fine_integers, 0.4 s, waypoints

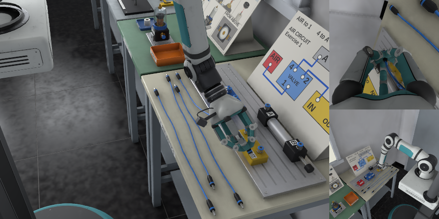R 615 -183 83, 30 -72 -62, 49 68 -54, 6, tips 0 -8 142, 9 -2 142, 10 8 143, -10 9 144, -9 -3 142. Base. Camera 206 -770 771, 22 74 -64, 96 -29 0
61488,-18343,8296,4926,24076,-9788,643,0,-783,14194,911,-223,14191,988,790,14347,-990,867,14363,-889,-329,14168,0,0,0

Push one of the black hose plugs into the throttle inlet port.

61328,-17576,10094,8484,25354,-8927,2760,0,1440,12381,-2351,742,11048,-1522,-2083,10859,1510,-2036,10864,2287,714,11072,0,-5,0
